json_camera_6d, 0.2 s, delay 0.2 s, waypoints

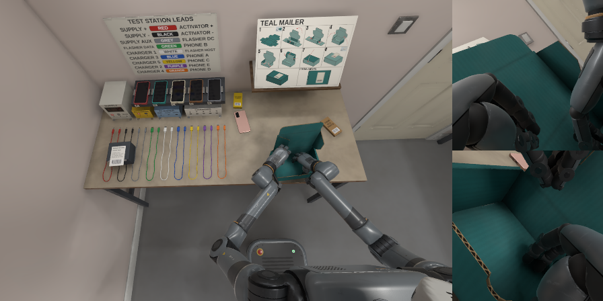R 394 89 1153, 4 39 92, -44 -82 37, 66, tips 16 5 123, 27 88 125, 6 88 124, -16 88 121. L 304 16 1086, 45 -18 87, -45 80 39, 0, tips 16 -42 123, 24 -54 124, 6 -51 125, -13 -50 120. Base. Camera 1940, -3 -41 -91
{"right": {"position": [0.394, 0.089, 1.153], "rotation": [-0.899, 0.413, -0.143, -0.436, -0.821, 0.369], "gripper": 0.066, "thumb": [0.016, 0.005, 0.123], "index": [0.027, 0.088, 0.125], "middle": [0.006, 0.088, 0.124], "ring": [-0.016, 0.088, 0.121]}, "left": {"position": [0.304, 0.016, 1.086], "rotation": [0.772, 0.571, -0.281, -0.449, 0.802, 0.395], "gripper": 0.000, "thumb": [0.016, -0.042, 0.123], "index": [0.024, -0.054, 0.124], "middle": [0.006, -0.051, 0.125], "ring": [-0.013, -0.050, 0.120]}, "base": [0.000, 0.000, 0.000]}

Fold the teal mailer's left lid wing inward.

{"right": {"position": [0.394, 0.093, 1.159], "rotation": [-0.901, 0.410, -0.144, -0.434, -0.825, 0.363], "gripper": 0.066, "thumb": [0.020, 0.005, 0.124], "index": [0.027, 0.088, 0.125], "middle": [0.006, 0.088, 0.124], "ring": [-0.016, 0.088, 0.121]}, "left": {"position": [0.305, 0.011, 1.089], "rotation": [0.774, 0.568, -0.280, -0.448, 0.803, 0.394], "gripper": 0.000, "thumb": [0.017, -0.045, 0.122], "index": [0.024, -0.052, 0.124], "middle": [0.006, -0.050, 0.125], "ring": [-0.013, -0.052, 0.121]}, "base": [0.000, 0.000, 0.000]}
